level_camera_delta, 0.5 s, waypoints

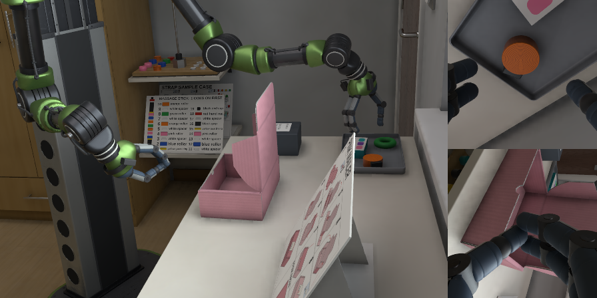R -197 526 1278, 72 41 56, 28 -91 31, 0, tips 0 -4 144, 12 4 146, -12 5 146. L 372 548 1520, 9 98 -19, 90 0 43, 77, tips 0 48 145, 12 -46 146, -12 -46 146. Base. Camera 1390, -3 36 93, 100 8 0

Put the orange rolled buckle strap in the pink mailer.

R498500499500500499500t500501500i500497499m500500500 L498499499500500500501t500500500i500500500m500500500 B505527466
